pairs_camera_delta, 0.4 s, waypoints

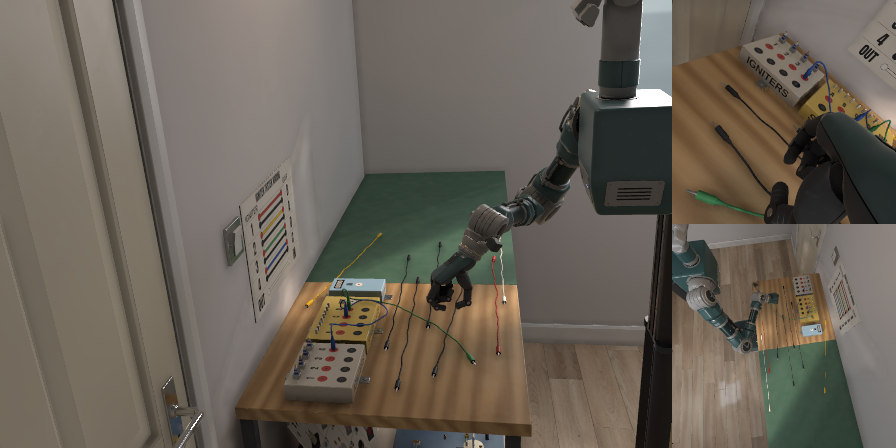R 269 203 1558, 10 98 19, -99 11 -5, 10, tips 18 29 107, 18 65 107, 6 43 74, -10 40 66, -21 39 59. Base. Camera 851, -8 -94 -34

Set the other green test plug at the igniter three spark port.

position x=+43 y=+38 z=-8 rotation rx=-10.5 ry=+2.4 rz=+0.2 grip=-1 thumb thumb_x=+0 thumb_y=+0 thumb_z=+0 index index_x=+0 index_y=+0 index_z=+0 middle middle_x=+0 middle_y=+0 middle_z=+0 ring ring_x=+0 ring_y=+0 ring_z=+0 little little_x=+1 little_y=+0 little_z=+0 | base forward=+0 left=+0 turn_left=+0.0
